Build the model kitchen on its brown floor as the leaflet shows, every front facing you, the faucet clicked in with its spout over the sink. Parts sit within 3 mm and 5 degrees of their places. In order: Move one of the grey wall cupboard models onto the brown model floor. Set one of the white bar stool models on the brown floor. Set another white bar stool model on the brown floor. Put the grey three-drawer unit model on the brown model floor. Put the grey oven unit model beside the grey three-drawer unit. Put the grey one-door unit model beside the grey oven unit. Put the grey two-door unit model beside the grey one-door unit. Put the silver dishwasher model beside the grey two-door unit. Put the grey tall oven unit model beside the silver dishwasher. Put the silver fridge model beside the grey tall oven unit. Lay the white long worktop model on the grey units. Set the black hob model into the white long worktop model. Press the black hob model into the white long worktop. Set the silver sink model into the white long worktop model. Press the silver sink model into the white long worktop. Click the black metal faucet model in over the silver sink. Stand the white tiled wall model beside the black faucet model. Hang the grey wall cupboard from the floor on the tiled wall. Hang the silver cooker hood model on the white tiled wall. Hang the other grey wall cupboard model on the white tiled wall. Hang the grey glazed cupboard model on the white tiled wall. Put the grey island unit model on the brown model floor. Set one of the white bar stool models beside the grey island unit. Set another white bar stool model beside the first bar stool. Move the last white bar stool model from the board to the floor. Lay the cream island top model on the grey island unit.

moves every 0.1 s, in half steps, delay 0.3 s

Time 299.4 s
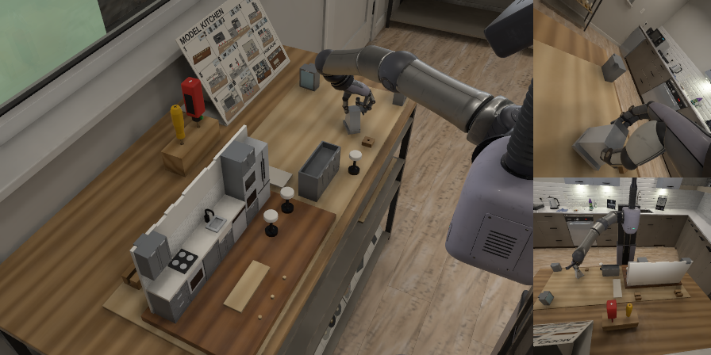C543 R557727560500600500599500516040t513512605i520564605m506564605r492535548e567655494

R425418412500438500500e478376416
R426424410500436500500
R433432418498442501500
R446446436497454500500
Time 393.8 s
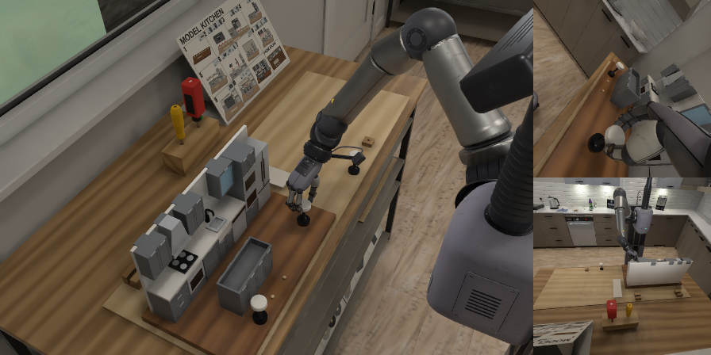C543 R515717453500600500426500433027t513519605i520558605m505559605r491536547e566613456

R431492367500516500500
R410492379500514500500
R398492395500512500500e416532469
R398496408500512500500e412520449
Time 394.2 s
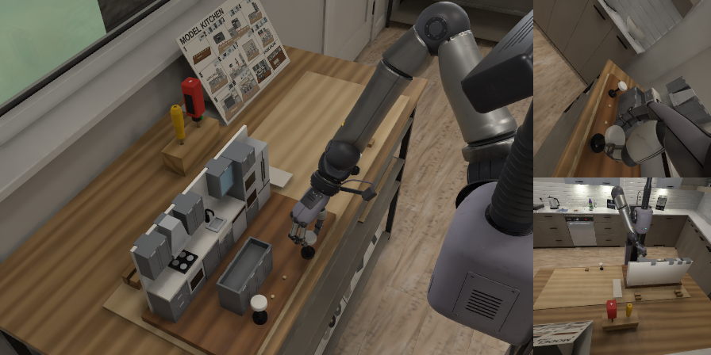C543 R514716428501600500420501440026t513520604i520558605m505559605r491536547e572611457

R419506432e431526462
R445514457498506501500e453536488
R473514481e477532507
Rt501509498i500496499m500495498r500501500e491520511
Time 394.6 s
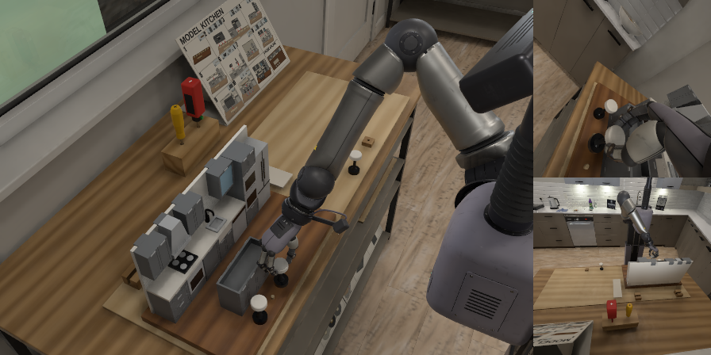C543 R497715410501600501416502446026t513520604i520558605m505559605r491536547e559616453

R496502498
hold
hold
hold
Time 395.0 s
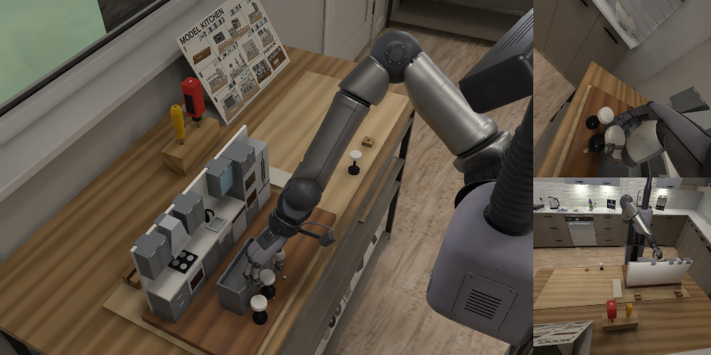C543 R492717406501600500415501448026t513519604i520558605m505559605r491536547e553621451

hold
hold
R500500500
hold
hold
R502498499
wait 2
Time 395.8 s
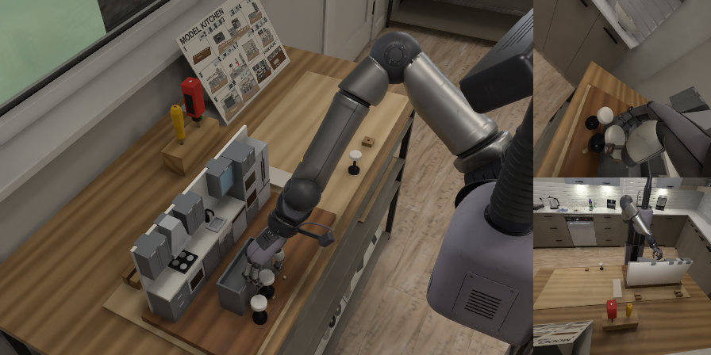C543 R492718406501600500415501448027t513519604i520558605m505559605r491537547e552621452

hold
R507504502
R514508507
R518514509498500501500
R515514508
R510516502
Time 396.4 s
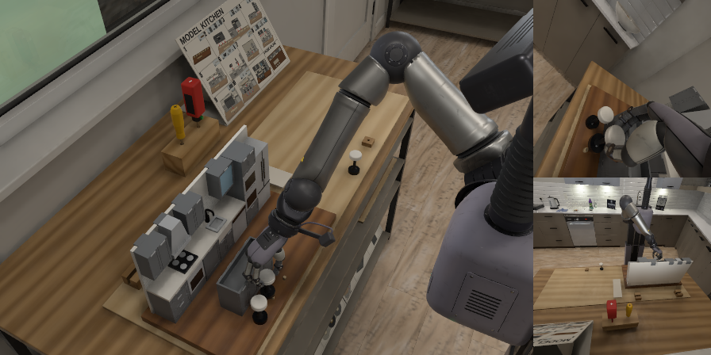C543 R492718407501600500415501448027t513519604i520558605m505559605r491537547e553621452

R503516500
R500516497
R500514497
R502508499
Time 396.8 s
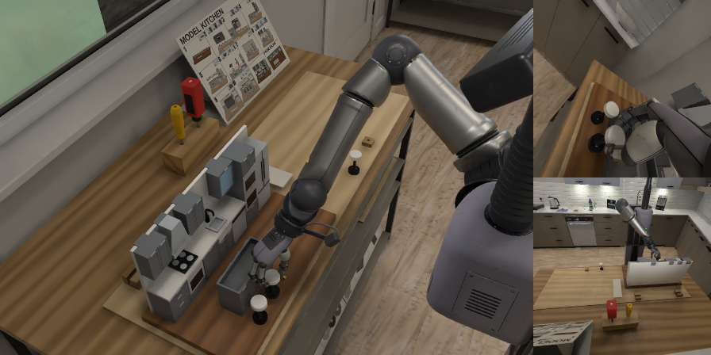C543 R495720408500600499415500448027t513519604i520558605m505559605r491537547e555626458

R502506499
hold
hold
hold
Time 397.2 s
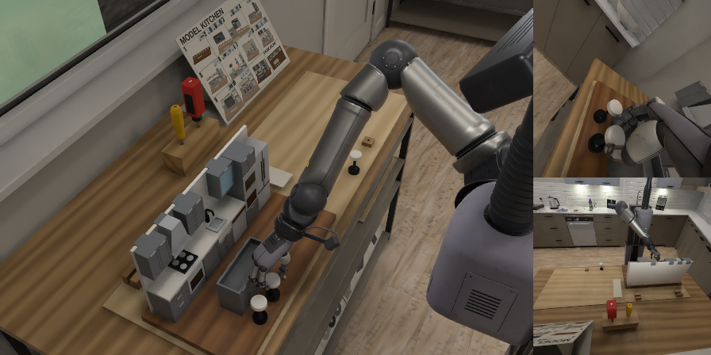C543 R495723408500600499415500448027t513519604i520558605m505559605r491537547e554630460

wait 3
R500504497t501515497i499493499m500492498r500499501
R500508497t501514497m500493498
Rt500505499i500498499m500498499r501500500
Rt500499500i500501500m500501500r500501499
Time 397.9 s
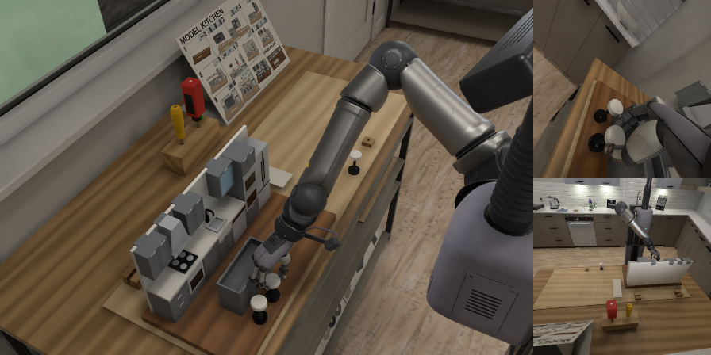C543 R495723408500600499415500448027t513519604i520558605m505559605r491537547e554630460

Rt500497500i500503500m500502500
Rt500496500i500504500m500503500
Rt500496500i500505500m500504500
Rt500494500i500507500m500506500r500499504
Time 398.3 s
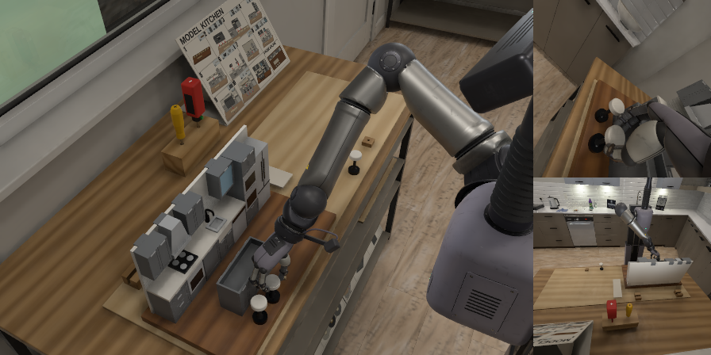C543 R495724408500600499415500448028t513519604i521558605m505560605r491536547e554632461

Rr500497505
Rr500499505
Ri499501500r500499504
Ri499501500r501499504
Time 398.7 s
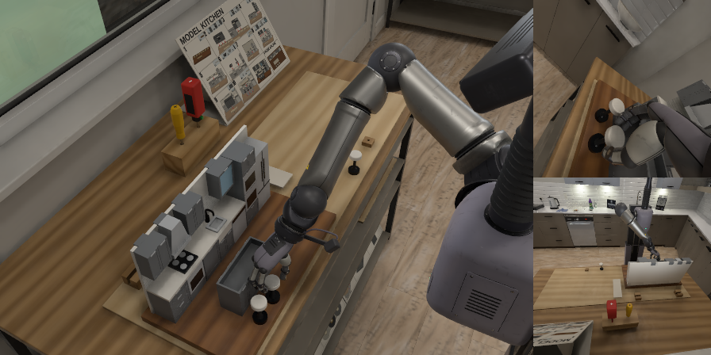C543 R495724408500600499415500448037t513514604i521564605m505564605r491537547e554632461

hold
hold
R502476499r500500501
R501454502500502500500t500497500i500502500m500503500e513444476
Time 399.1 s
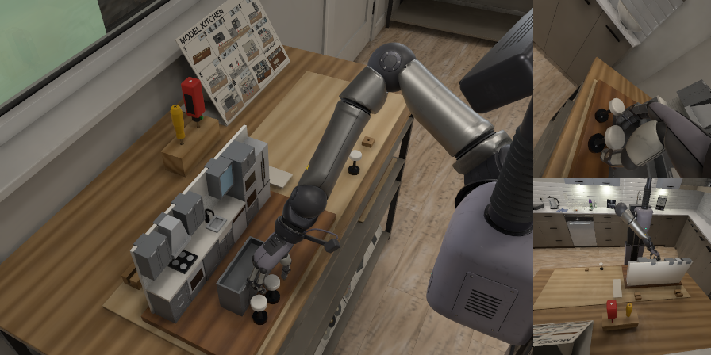C543 R495724408500600499415500448043t513511604i520567605m505567605r491534553e554632461

R508430512500514500500e533430480
R518426524500530500500t500498500i500502500e552442500
R530446545502550499500e568482537
R540472563500564500500e572514557
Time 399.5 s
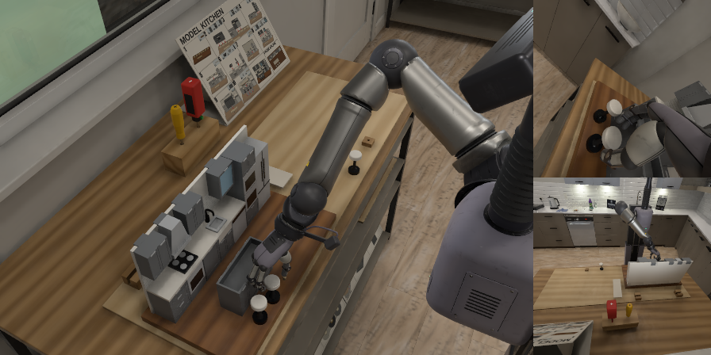C543 R495721408500600499415500448045t513511604i520568605m505568605r492534555e555628459

R544492573500574500500e567534561
R544498576500578500500
R544500573502578499500
R544502573502578499500
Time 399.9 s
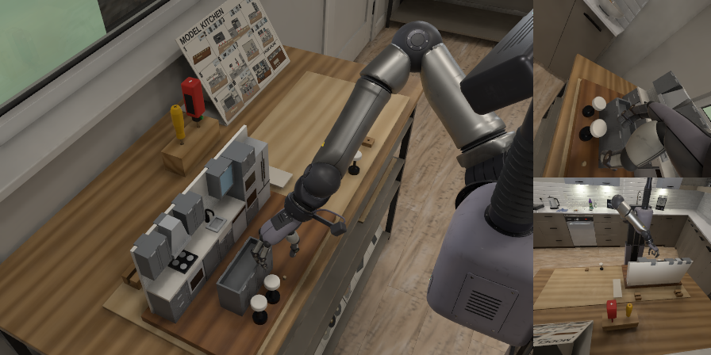C543 R499711415501600500404500471049t513509604i520570605m505570605r492534555e565623463

R544506573503578500500
R545512575503578500500
R545516575502578499500
R545518575502578499500
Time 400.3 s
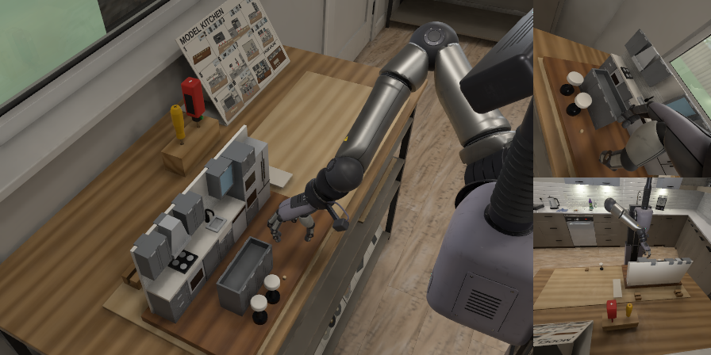C543 R507711429500600499401500517049t513509604i520570605m505570605r492534555e575627471

R544518573502578499500
R544518573502578499500
R542516572502574499500
R540516566500568497500
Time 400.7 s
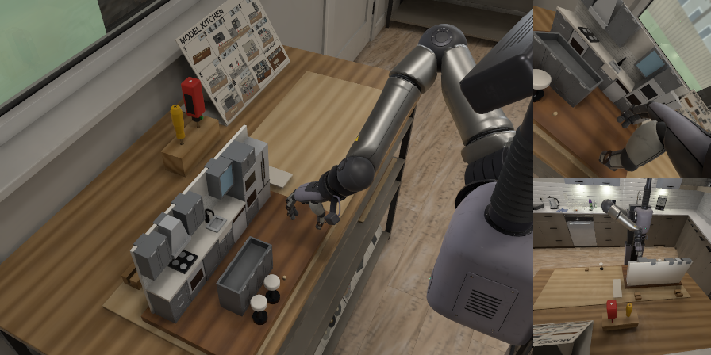C543 R515714442500600499420500560049t513509604i520570605m505570605r492534555e580630474

R533512554502556499500
R524510537502540499500
R512504521502524499500
hold
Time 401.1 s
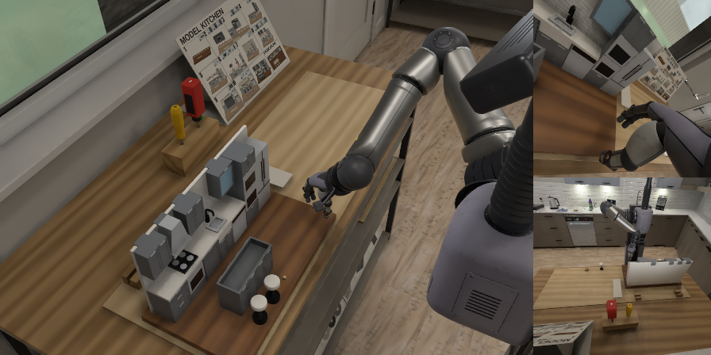C543 R522717455500600500454500589049t513509604i520570605m505570605r492534555e582633475

hold
hold
R500500497
hold
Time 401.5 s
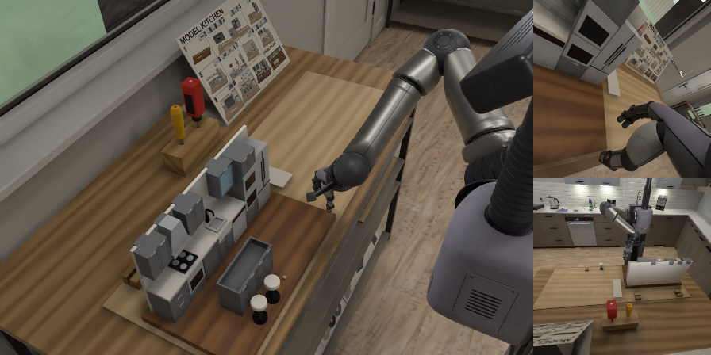C543 R526718460500600500472500596049t513509604i520570605m505570605r492534555e583634476

B500497500
B500488500
B500474500
B500461500
B500450500
B500441500
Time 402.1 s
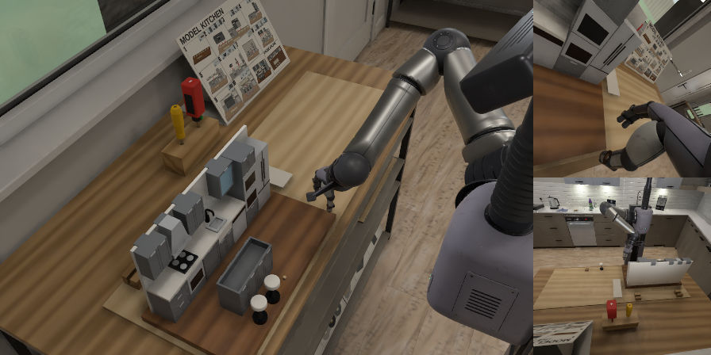C543 R526718461501600500472500596049t513509604i520570605m505570605r492534555e584634477

B500436500
B500435500
B500436500
B500440500
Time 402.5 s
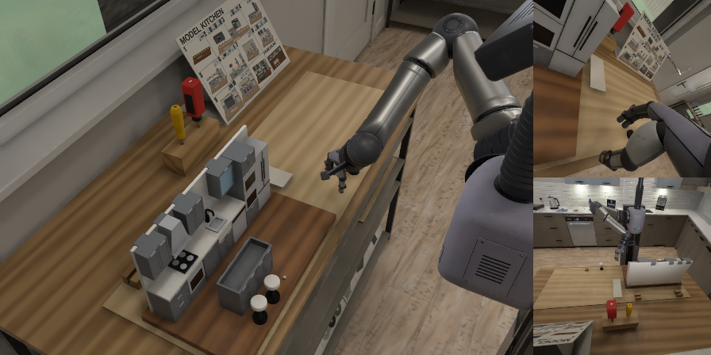C543 R536718478500600500472500596049t513509604i520570605m505570605r492534555e593634495

B500448500
B500459500
B499471500
B499485500
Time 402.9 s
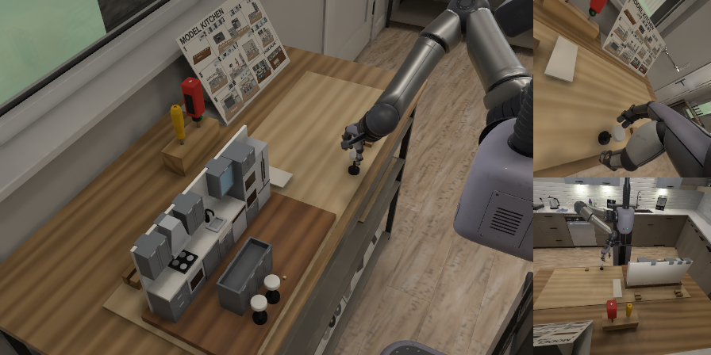C543 R550718505500600500472500596049t513509604i520570605m505570605r492534555e608634522

hold
hold
hold
hold
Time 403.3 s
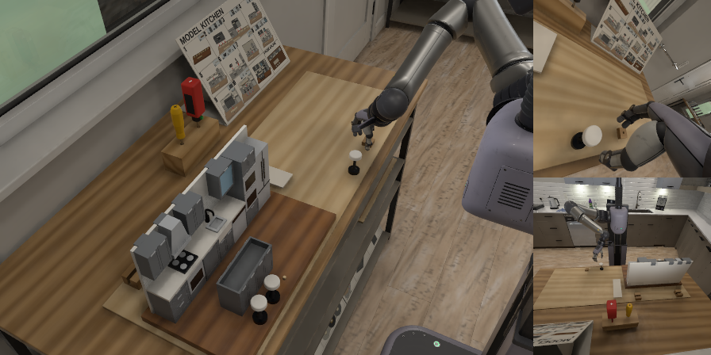C543 R555718514500600500472500596049t513509604i520570605m505570605r492534555e612634529

hold
hold
hold
hold
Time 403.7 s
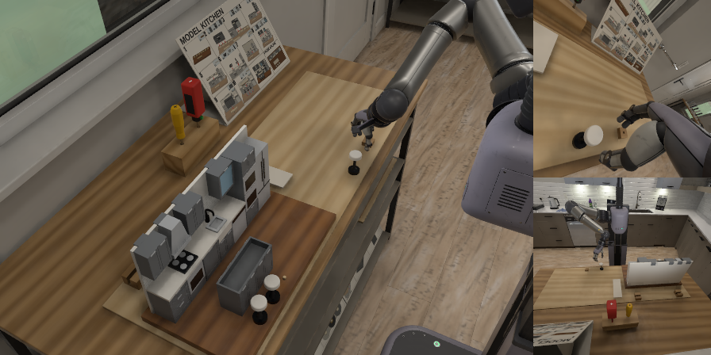C543 R555718513500600500472500596049t513509604i520570605m505570605r492534555e612634529

hold
hold
hold
hold
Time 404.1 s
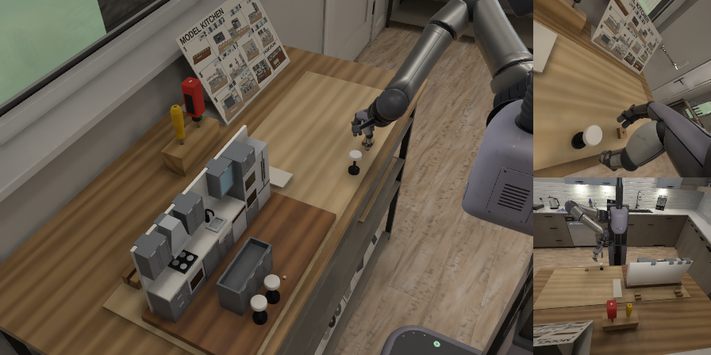C543 R555718513500600500472500596049t513509604i520570605m505570605r492534555e612634529

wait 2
R492508496
R485516492
R481524490
R481528490
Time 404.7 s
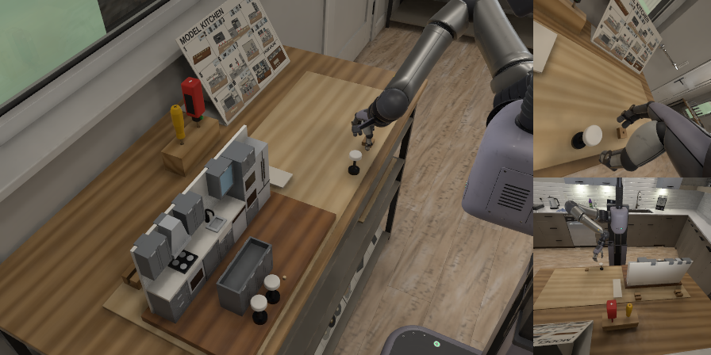C543 R555718513500600500472500596049t513509604i520570605m505570605r492534555e612634529

R486532493
R490534495
R497534497
R500530497
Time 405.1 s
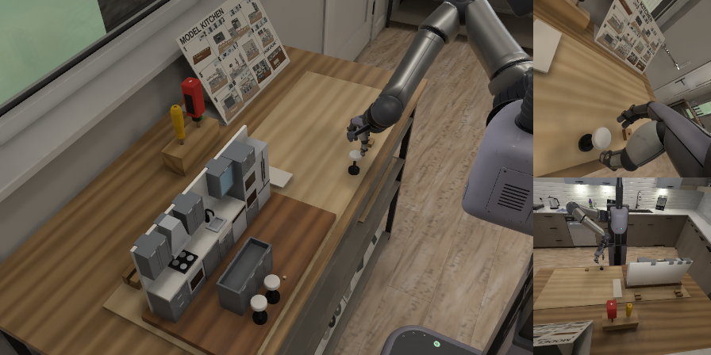C543 R552723512501600500472500596049t513509604i520570605m505570605r492534555e607635528

R500520497
hold
R500502497
Rt500505500i500496500m500496500
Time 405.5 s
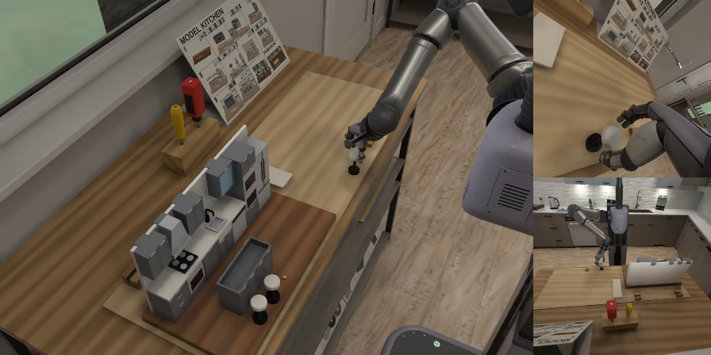C543 R551729512500600500472500596049t513509604i520570605m505570605r492534555e602638528

Rt500506500i500495500m500495500
Ri500495500
Rt500504500i500495500m500495500
Rt500504500i500495500m500495500
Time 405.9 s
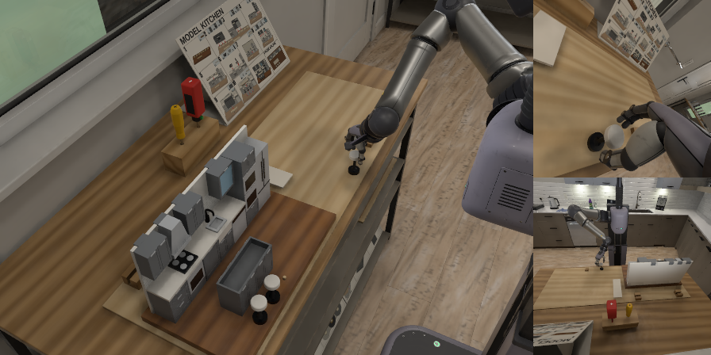C543 R551729512500600500472500596045t513511604i520568605m505568605r492534555e602638528

Ri500495500
Rt500504500i500495500m500495500
Rt500504500i500495500m500495500
Rt500504500i500495500
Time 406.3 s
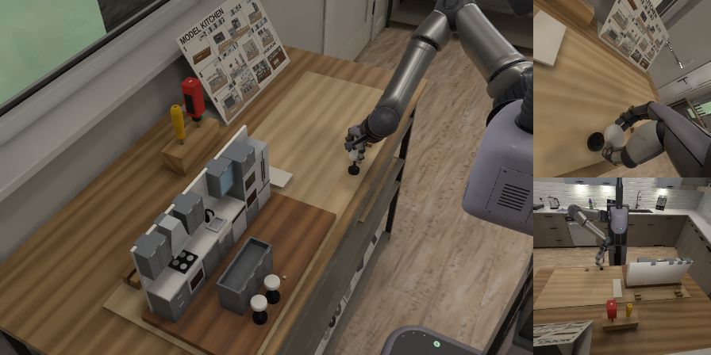C543 R551729512500600500472500596033t513516604i520562605m505562605r492534555e602638528

Rt500502500i500499500m500499500
Rt500508498i500497499m500498499r500500499
Rt501513497i499495498m500495498r500500497
Rt501515496i499493498
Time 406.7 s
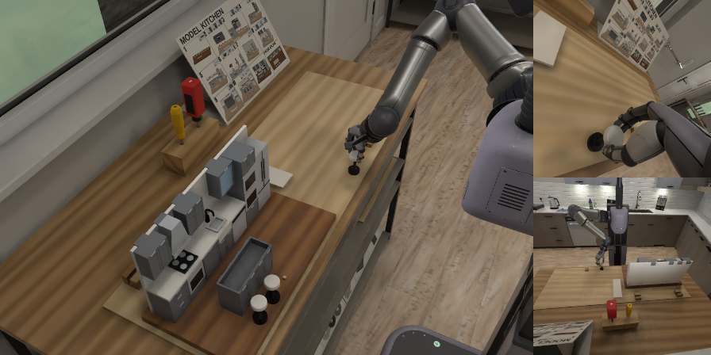C543 R551729512500600500472500596028t513517605i520558606m505558605r492534555e602638528

Ri499492499m500492498
Rr500500498
Ri499492498r500500498
Rr500500498
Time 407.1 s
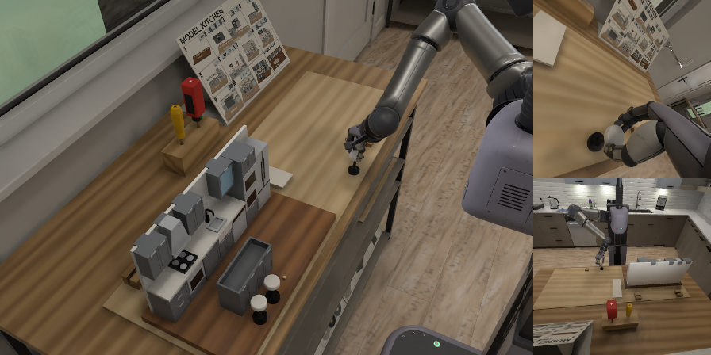C543 R551729512500600500472500596026t513520604i520558605m505559605r492534553e602638528

hold
Rr500500498
hold
hold
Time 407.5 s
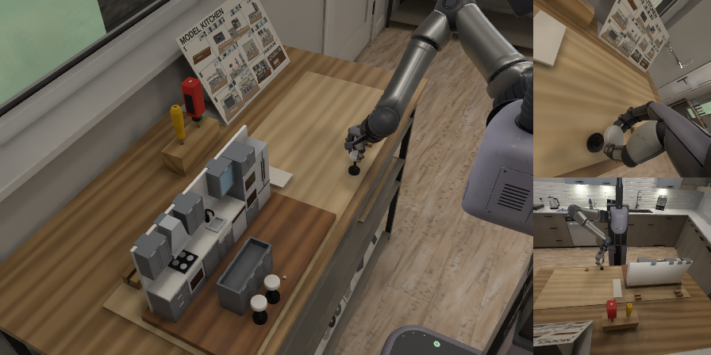C543 R551729512500600500472500596026t513519604i520557605m505558605r492534551e602638528

R498478494500498500500t502514497r500501498
R491460484500492500500
R471452451500472500500
R453458414500452500500e466474476
R434468383500436500500r500501499e440480464
R425474369500428500500e430484457
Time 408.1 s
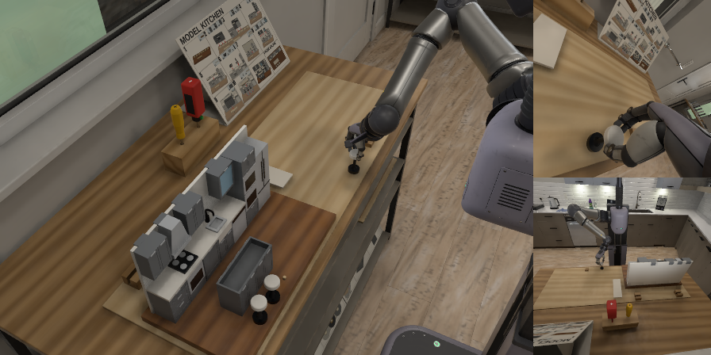C543 R551726511500600500471500596026t513519604i520557605m505558605r492535548e603637528

R424478365500424500500e429486453
R424478365500422500500
R425478362500422500500
R423478360500422500500
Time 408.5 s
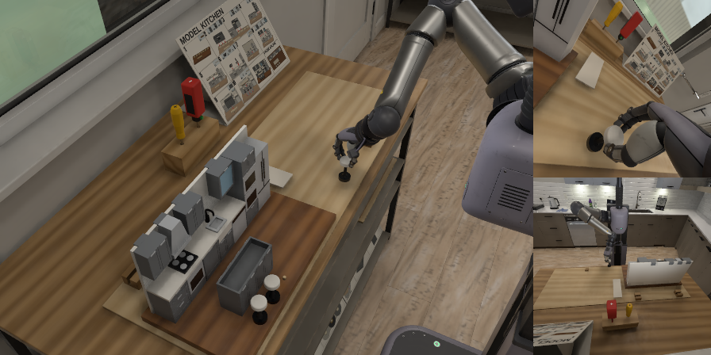C543 R541720494501600500441500581026t513519604i520557605m505558605r492536547e594632522

R423480360500424500500
R423480363500424500500
R423478363500422500500e448504439
R423478363500422500500
